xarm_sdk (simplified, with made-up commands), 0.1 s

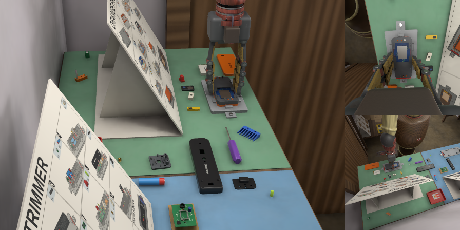R 357 -391 838, -1 1 -100, 97 -23 -1, 51. Base. Camera 839 571 1418, -29 -80 -53, -94 33 2
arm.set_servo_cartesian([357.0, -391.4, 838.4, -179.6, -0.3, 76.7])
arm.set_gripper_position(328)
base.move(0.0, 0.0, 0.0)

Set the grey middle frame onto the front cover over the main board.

arm.set_servo_cartesian([357.7, -391.8, 836.1, -179.7, -0.3, 76.7])
arm.set_gripper_position(394)
base.move(0.1, 0.0, 0.0)
